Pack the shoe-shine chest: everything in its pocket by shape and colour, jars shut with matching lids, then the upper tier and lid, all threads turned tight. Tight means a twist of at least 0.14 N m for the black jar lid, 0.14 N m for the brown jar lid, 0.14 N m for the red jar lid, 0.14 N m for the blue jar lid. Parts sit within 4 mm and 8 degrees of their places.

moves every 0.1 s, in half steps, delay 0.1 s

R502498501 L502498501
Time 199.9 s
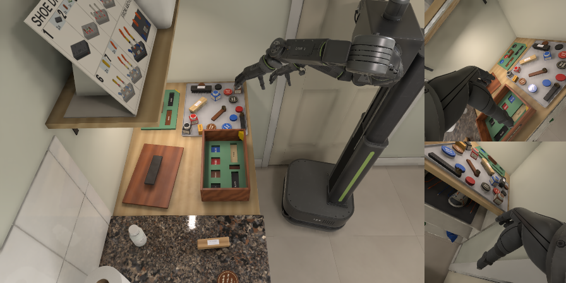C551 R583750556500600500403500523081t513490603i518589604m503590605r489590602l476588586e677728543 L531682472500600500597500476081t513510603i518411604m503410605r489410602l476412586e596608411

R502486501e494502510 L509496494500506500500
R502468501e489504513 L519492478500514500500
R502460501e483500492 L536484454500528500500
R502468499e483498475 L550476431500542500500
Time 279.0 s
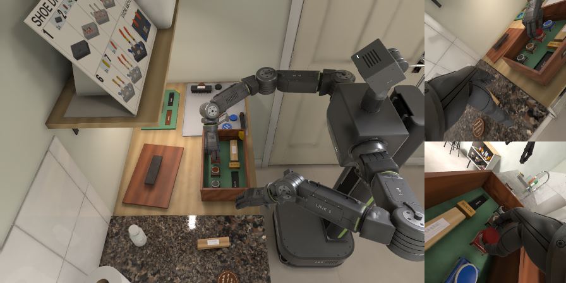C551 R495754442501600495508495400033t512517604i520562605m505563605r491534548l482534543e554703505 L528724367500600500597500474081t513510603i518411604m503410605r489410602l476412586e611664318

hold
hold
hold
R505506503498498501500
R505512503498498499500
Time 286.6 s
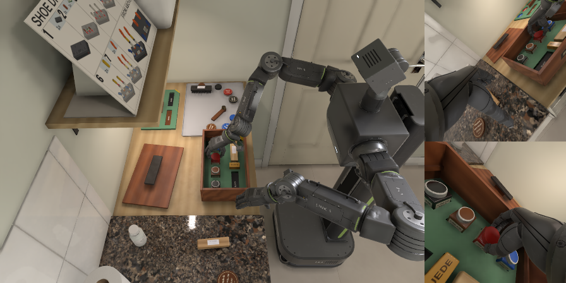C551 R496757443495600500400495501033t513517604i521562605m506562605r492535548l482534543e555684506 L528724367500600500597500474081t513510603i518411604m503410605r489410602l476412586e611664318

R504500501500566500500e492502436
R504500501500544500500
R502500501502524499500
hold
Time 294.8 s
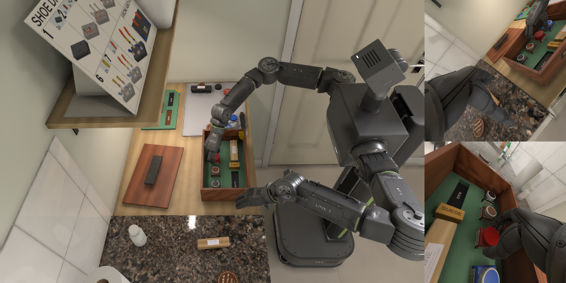C551 R495757443499600496464496407046t512510604i520568605m506568605r492533555l482533550e556700515 L528724367500600500597500474081t513510603i518411604m503410605r489410602l476412586e611664318

R504498501498432501500t501501500i500499500
R504500501498454501500t501505500i500495500m500495500
R504502501
Rt500505500i500495500m500495500
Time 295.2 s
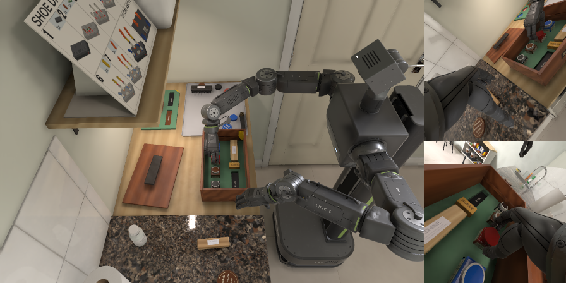C551 R495757442501600495505494400044t513511604i520567605m506568605r492533555l482533550e554706506 L528724367500600500597500474081t513510603i518411604m503410605r489410602l476412586e611664318

R502502501t500504500i500495500m500495500
Rt500504500m500499500
Rt500505500i499498500m500498500
R503500503502508501500t501513498i499495499m500495498r500500498l500500499
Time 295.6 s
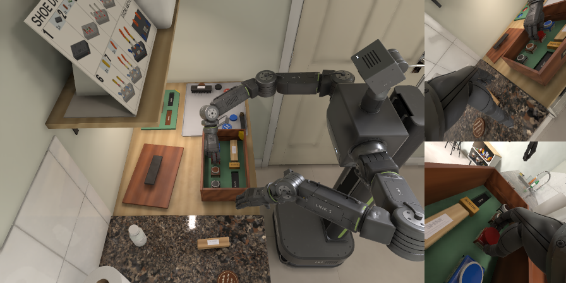C551 R495758442501600494509494401036t513514605i521562605m506563605r492533555l482533550e554707504 L528724367500600500597500474081t513510603i518411604m503410605r489410602l476412586e611664318

R503500503500522500500t501518496i499492498m499492497l500500498e504488524
R503500503500544500500t501515497i499493499r500500497
R503500503500564500500t501513497i499494499m500494498l501500498
R502500501500578500500r500500498l501500498
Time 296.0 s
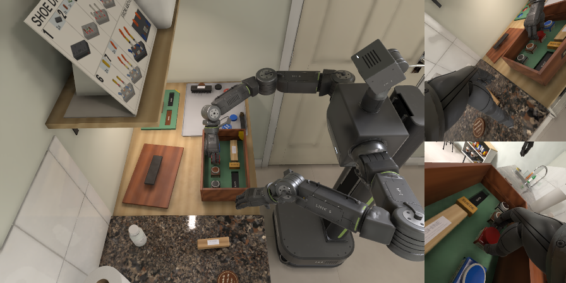C551 R495758442500600495498495400033t513516604i520562605m505562605r492533553l482533548e555705508 L528724367500600500597500474081t513510603i518411604m503410605r489410602l476412586e611664318

R502498501500586500500t501513497i499493499m500493499r500500498
R504500501498588501500t501516496i499492498m500492498r500500498l500500498e507418521
R504500501498588501500t501518496i499491498m499491498r500500498l500500498
R504500501498588501500t501519495r499500498e503408479
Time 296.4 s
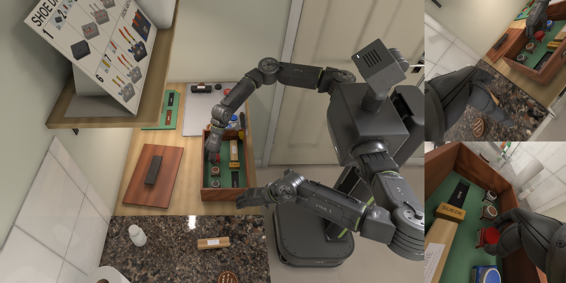C551 R495758442498600497453496412033t513516604i520562605m505562605r492533551l483533546e557697516 L529724367500600500597500474081t513510603i518411604m503410605r489410602l476412586e611664318

R504500501498588501500r499501498l500500498
R502500501498588501500t505519495m500490497l500501499
R502498501498590501500t510519496l500501499
R502498501498590501500t513518496i498490498r500501499
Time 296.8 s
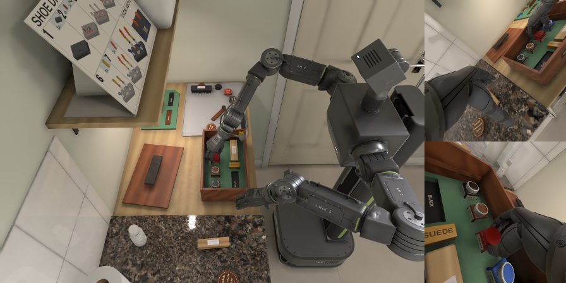C551 R496758442496600498416496445032t505517603i521562605m505563605r492534549l482534544e557684512 L528724367500600500597500474081t513510603i518411604m503410605r489410602l476412586e611664318

R505498497499590502500t515517497i497489498l500501499
R507498494499590502500t517515497m500495499r500501499
R506498490499590502500t518512498i498493499m500499500r500501499
R505498488498582501500t517510499i498492499m499499501
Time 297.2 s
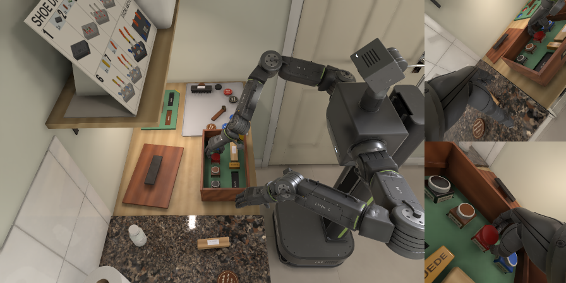C551 R495758444495600500400495493025t502521602i520562605m505557603r492535548l482535543e555684506 L528724368500600499597500474081t513510603i518411604m503410605r489410602l476412586e611664318

R505502486500570500500t511504501i500493500m500499501r500501499
R505504486499548498500t510493503i501499500m500502502r500501500l500500501
Rt507490503i501502500m500504501r500498508l501498507
Rt510488504
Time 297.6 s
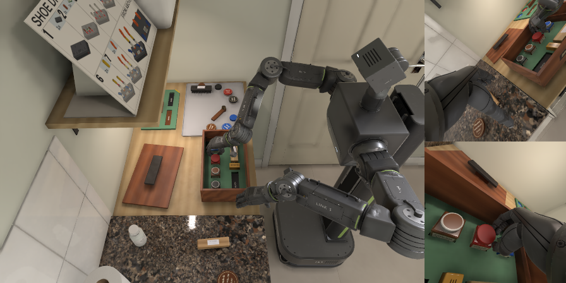C551 R495757444494600502406494533016t501528601i520557605m505556604r492536547l482535543e554686497 L529723368500600499597500474081t513510603i518411604m503410605r489410602l476412586e611664318

Rt512487504i500504501m500503500
Rt515486504r500500502
Rt517485503i499500500r500500501l500500501
Rt518485503i500499500
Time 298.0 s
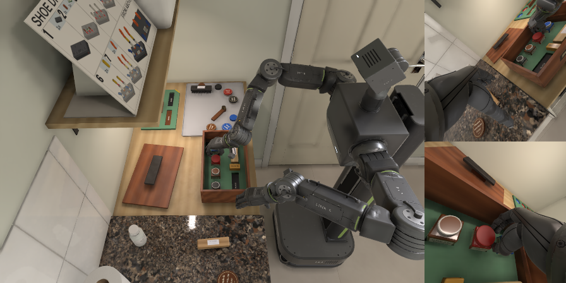C551 R495757444495600502407494536022t501526602i520561605m505560605r492534555l482533550e553686496 L528724368500600500597500474081t513510603i518411604m503410605r489410602l476412586e611664318

Rt520484503i500499500
R507500496t522484502
R510498499t524484502
R511492501t523485501
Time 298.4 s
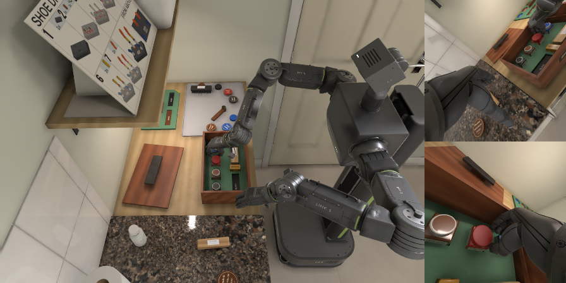C551 R495757444495600503407494537026t507522603i520560605m505560605r492533555l482533550e553686497 L528724368500600500597500474081t513510603i518411604m503410605r489410602l476412586e611664318

R511486501t521485500
R510480497
R507474494t516483499i500504500m500504501
Rt504488499i500508500m500508500
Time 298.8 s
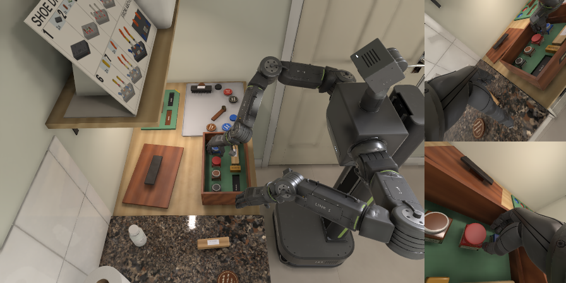C551 R496755445495600502407494536036t523512605i520560605m505560605r492533555l482533550e554685498 L528724368500600500597500474081t513510603i518411604m503410605r489410602l476412586e611664318

Rt492498500i500508500m500508500
Rt487505501
Rt488507501
Rt491506500
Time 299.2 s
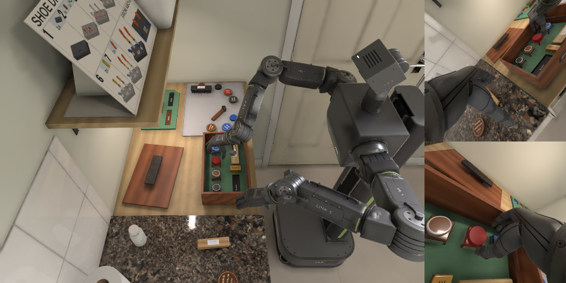C551 R496753444495600502407495537051t522504604i520568606m505568605r492533555l482533550e554684499 L528724367500600500597500474081t513510603i518411604m503410605r489410602l476412586e611664318

hold
Rt497502500
hold
Rt499500500
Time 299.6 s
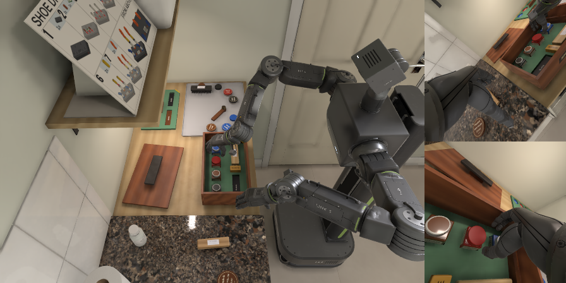C551 R496753444495600502407495537046t513510604i520569606m505569605r492533555l482533550e554684499 L528724367500600500597500474081t513510603i518411604m503410605r489410602l476412586e611664318

hold
R502498501
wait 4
R502498501
hold
hold
R502474501500496500500t500497500i500503500m500503500
R502452501500490500500
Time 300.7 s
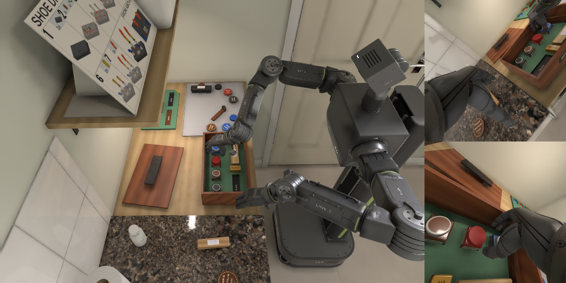C551 R496753444495600502407495537046t513510604i520569606m505569605r492533555l482533550e554684499 L528724367500600500597500474081t513510603i518411604m503410605r489410602l476412586e611664318

R502442499500470500500e511466526
R503450497501448498500e511472536
R503466495501432498500e512482546
R502480493501424498500e511496549
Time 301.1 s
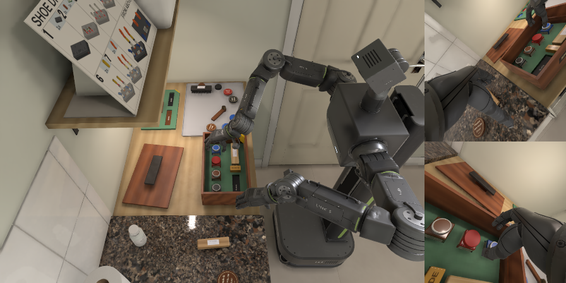C551 R496745444496600502402496519052t513507604i520571606m505572605r492533555l482533550e556679502 L528724367500600500597500474081t513510603i518411604m503410605r489410602l476412586e611664318

R500488494501432498500
R501494496499442498500
R501498496499450498500
R501500496499450498500
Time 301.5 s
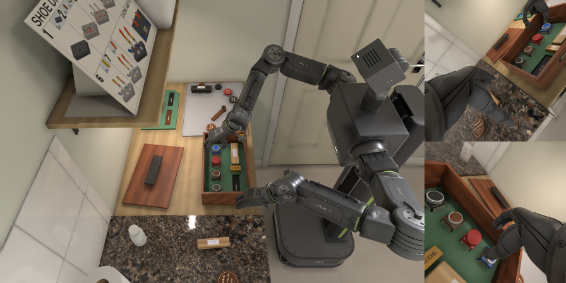C551 R496743442497600501402497480052t513507604i520571606m505572605r492533555l482533550e557679510 L528724367500600500597500474081t513510603i518411604m503410605r489410602l476412586e611664318

R500504494501440498500
R500506494501428498500e501524520
R500508494499420498500
R500508494500416500500
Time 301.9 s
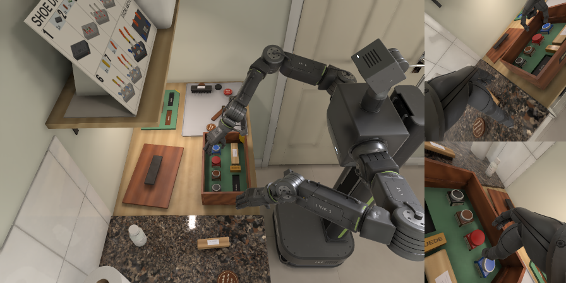C551 R496744441499600502415500447052t513507604i520571606m505572605r492533555l482533550e558682514 L528724367500600500597500474081t513510603i518411604m503410605r489410602l476412586e611664318

R500508494500414500500
R500508492500414500500
R500508492499414498500
R501510489498414499500
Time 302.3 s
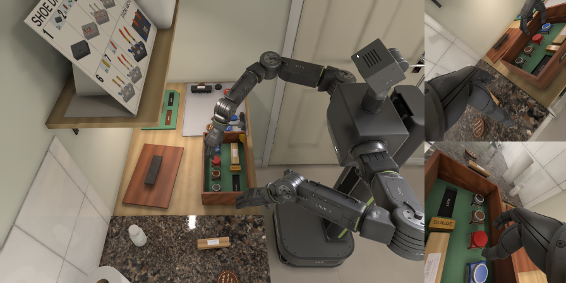C551 R496745439499600502450501414052t513507604i520571606m505572605r492533555l482533550e557690515 L528724367500600500597500474081t513510603i518411604m503410605r489410602l476412586e611664318

R502512491498416499500
R504514491498420499500
R502522493498434499500
R505528495500450500500
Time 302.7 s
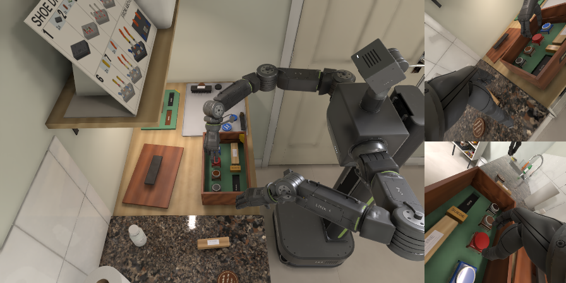C551 R496748438500600500495500400052t513507604i520571606m505572605r492533555l482533550e554700507 L528724367500600500597500474081t513510603i518411604m503410605r489410602l476412586e611664318

R503524497500472500500
hold
hold
R503500503
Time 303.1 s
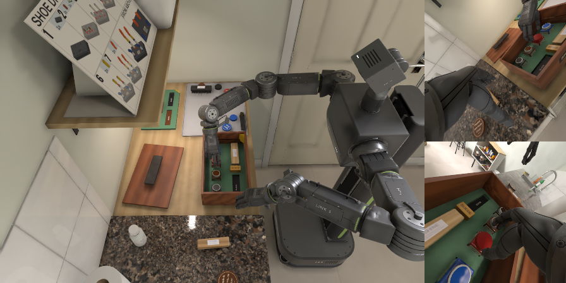C551 R496751437501600500511500401052t513507604i520571606m505572605r492533555l482533550e553704499 L528724367500600500597500474081t513510603i518411604m503410605r489410602l476412586e611664318

hold
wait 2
R503508503
R503518503501500502500e501504498
R503528503e501510496
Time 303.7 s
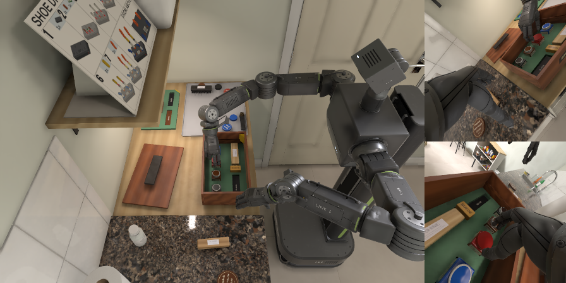C551 R496752437501600500512500401052t513507604i520571606m505572605r492533555l482533550e553704499 L528724367500600500597500474081t513510603i518411604m503410605r489410602l476412586e611664318

R503528503499500502500t500503500i500498500m500497500e499512496
R503520503t500509500i500492500m500492500
Rt500502500i500498500m500497500
Rt500507500i500497500m500497500r500500499l500500499
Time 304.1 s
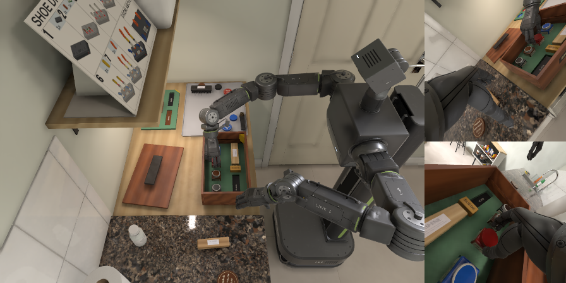C551 R496757437500600500512500401043t513511605i520567606m505567605r492533555l482533550e553706499 L528724367500600500597500474081t513510603i518411604m503410605r489410602l476412586e611664318

Rt501512498i499497499m500497499r500500498l500500498
Rt501519497i499492499m500493498r500500497
Rl501500498
Rt501516497i499491499m500492499r500500498l501500498
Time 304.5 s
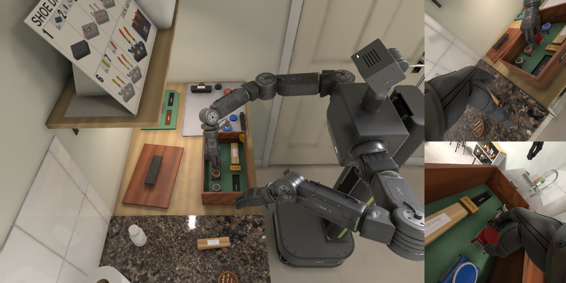C551 R496757437500600500511500401034t513518604i520565605m505564604r492533553l482533548e553706499 L528724367500600500597500474081t513510603i518411604m503410605r489410602l476412586e611664318

R504500501i499490499r500500498
Rt502516496m500492498r500500498l500500498
Rt502517496m500493498r500500498l500500498
Rr500500498
hold
R503500503r500501498l500501498
R503502505
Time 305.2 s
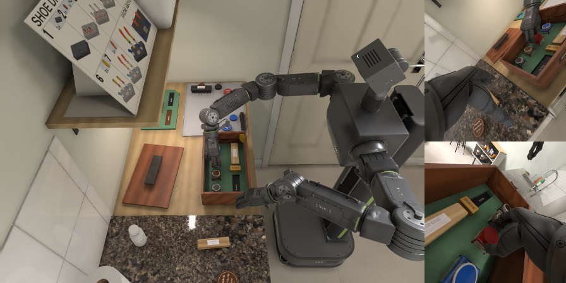C551 R496757437500600500511500401033t512517604i520564605m505562605r492533550l482533545e553706499 L528724367500600500597500474081t513510603i518411604m503410605r489410602l476412586e611664318

R506502507
R506502507
R506502507r499501499l500501499
Rt501513497i500494499m500495499
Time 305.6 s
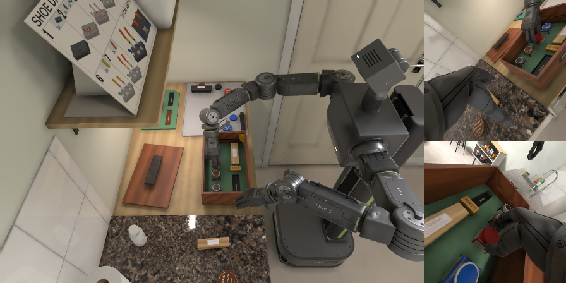C551 R496757438500600500512500401033t512517604i519564605m505562605r492534548l482534544e553706500 L528724367500600500597500474081t513510603i518411604m503410605r489410602l476412586e611664318

Rt500504500i500498500m500498500r500501500l501500500
Rt500499500i500501500m500501500r501499501l500499501
Rt500499500i500501500m500501500
Rt500499500i500502500m500502500
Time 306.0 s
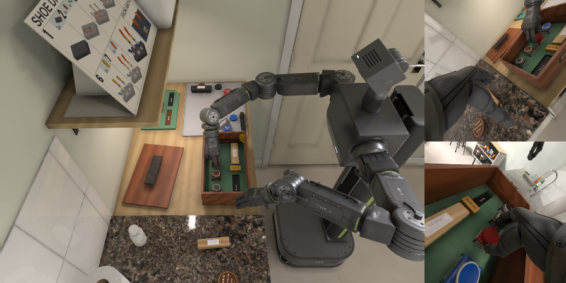C551 R496757438500600499511499401035t512516605i520564605m505563605r492535548l482534543e553706500 L528724367500600500597500474081t513510603i518411604m503410605r489410602l476412586e611664318

Rt500499500i500503500m500503500
R502498501t500498500i500503500m500503500
Rt501497500i500502500m500502500
Rt501498500
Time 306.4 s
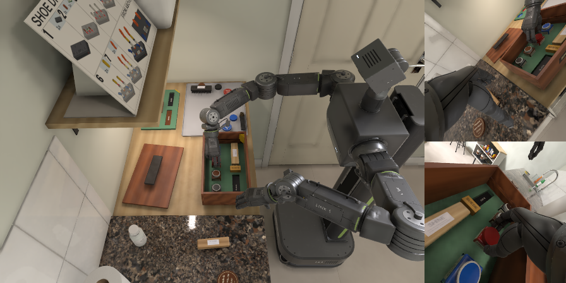C551 R496757438500600500511500401040t512514604i520567605m505566605r492534548l482534544e553706500 L528724367500600500597500474081t513510603i518411604m503410605r489410602l476412586e611664318

Rr500500501l500500501
Rt500499500l500499503
Rr499500504
Rm500501501
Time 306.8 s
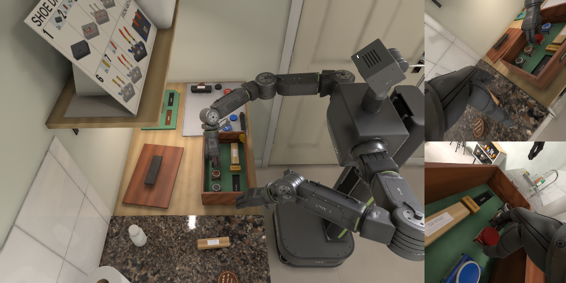C551 R496757438500600500512500401043t513512604i520568605m505567605r492534549l482533546e553706500 L528724367500600500597500474081t513510603i518411604m503410605r489410602l476412586e611664318

Rl501499502
Rr500500502l501499502
Rr500500502l501500501
Rl500500501
Rr500500502
Rl500500501
hold
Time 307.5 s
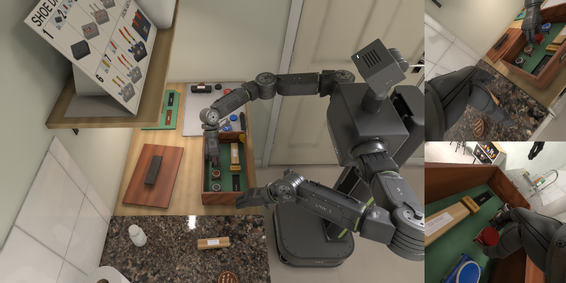C551 R496757438500600500512500401044t513511604i520568605m505568606r492534555l482532549e553706500 L528724367500600500597500474081t513510603i518411604m503410605r489410602l476412586e611664318

hold
R503498503498500499500t500499500i500501500m500501500l500501501
R503496503494500500500
R503496503492500500500
R503498503492500500500
hold
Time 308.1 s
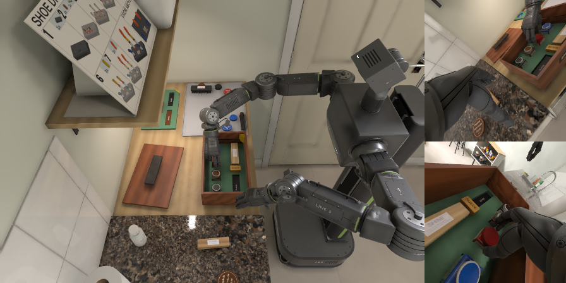C551 R496757438500600497512497401045t513511604i520569605m505569606r492534555l482533550e553707501 L528724367500600500597500474081t513510603i518411604m503410605r489410602l476412586e611664318

R503500503496502499500
R503498503
R503498503500504500500
R503498503500504500500
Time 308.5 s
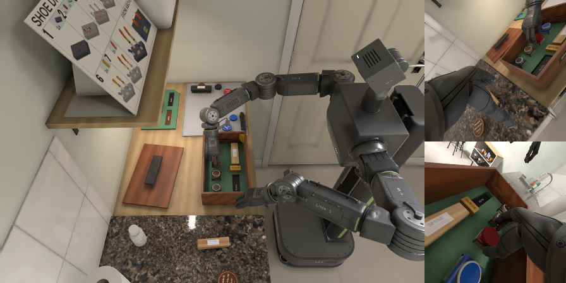C551 R496757438500600495511495401045t513511604i520569605m505569606r492534555l482533550e554708502 L528724367500600500597500474081t513510603i518411604m503410605r489410602l476412586e611664318

R502498501500504500500t500503500i500497500m500497500
R502500501t500509500i500492500m500491500
R502502501t500512500i500488500m500488500
Rt500504499i500498499m500498499
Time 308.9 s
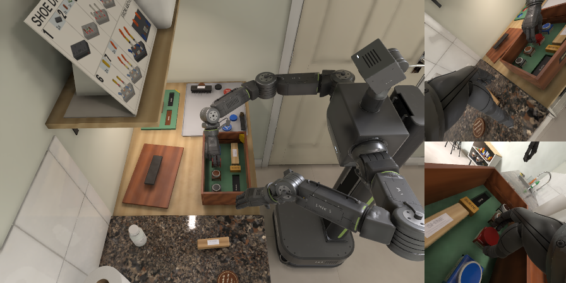C551 R496757438500600495509495401040t513513605i520566605m505566606r492534555l482533550e554708502 L528724367500600500597500474081t513510603i518411604m503410605r489410602l476412586e611664318

Rt502520495i499491498m500492497r500500498l500500498
Rt504536486i498484495m500485493
Rt505542481i498478494m499480492r500500497l501500498
R504500501l501501498
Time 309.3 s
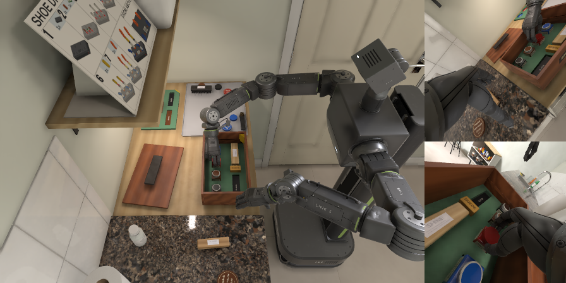C551 R496758438500600495509495401032t513518604i520563605m505562605r492534554l482533549e554708502 L528724367500600500597500474081t513510603i518411604m503410605r489410602l476412586e611664318

R504498501500502500500t505541480i497475492m499478491r500500498
R504498501500512500500r500500498l500500498
R504498501500528500500r500500498l500500498
R503500503500546500500
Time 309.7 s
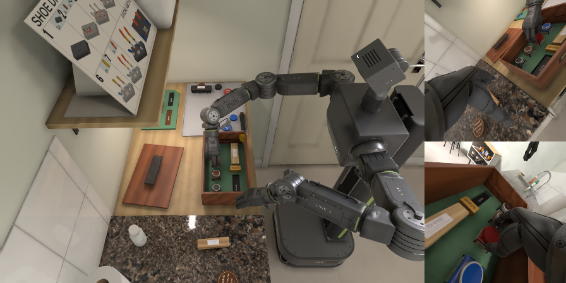C551 R496758438500600495507495400031t512518604i519563605m503561605r492534552l482534547e554708503 L528724367500600500597500474081t513510603i518411604m503410605r489410602l476412586e611664318

R503498503498560501500i498477493r500500498l500500498e510478555
R504498501498560501500t508540481m501480492r500500498
R504498501498550501500
R502498501498532501500t511538483i497479494m501480492r500501499l500501499
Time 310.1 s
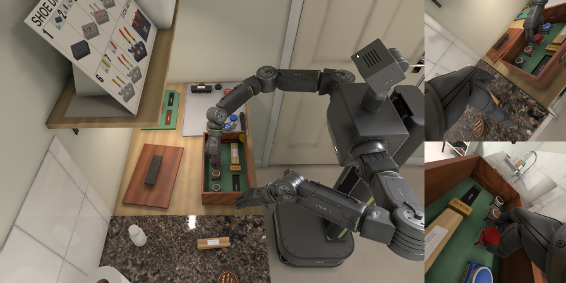C551 R496758438499600495478495403031t508518604i520562605m504562605r492533549l482534544e555705511 L529724367500600500597500474081t513510603i518411604m503410605r489410602l476412586e611664318

Ri497480494r500501499l500501499
Rt513537484i497481494m500481492
Rt514536485i497482495r500501499l500501499
Rt514535486m499481493
